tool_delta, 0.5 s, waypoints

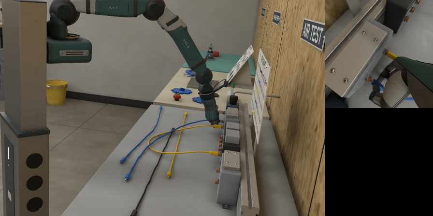R 295 535 1660, 40 68 61, -6 69 -72, 0, tips 20 34 107, 19 55 110, 5 41 64. Base. Camera 582, 2 28 96, 100 -9 0

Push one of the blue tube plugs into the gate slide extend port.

R517497504500501501500t501522484i505475480m500500500 B500500500
